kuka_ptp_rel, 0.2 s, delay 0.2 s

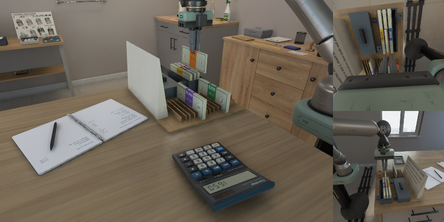R joints -99 -44 -100 85 -43 87 87, 481 -293 169, 1 0 -100, -100 -2 -1, 4. Torso joints 463. Base. Camera 913 376 350, -37 -79 -49, -90 44 -1

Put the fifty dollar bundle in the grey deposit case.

PTP_REL {A1 1.41, A2 -1.06, A3 -0.70, A4 0.66, A5 -0.96, A6 -1.18, A7 -1.40}
GRIP(0.1)
